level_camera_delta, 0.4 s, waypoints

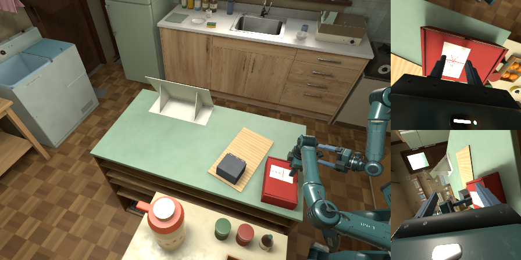R 599 890 652, -70 35 62, 26 94 -23, 90. L 466 955 606, -1 100 -1, -29 -2 -96, 45. Base. Camera 1945, 0 74 67, 100 1 0

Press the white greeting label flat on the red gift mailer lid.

R500500500501499500500 L489435504500500500529 B500500500
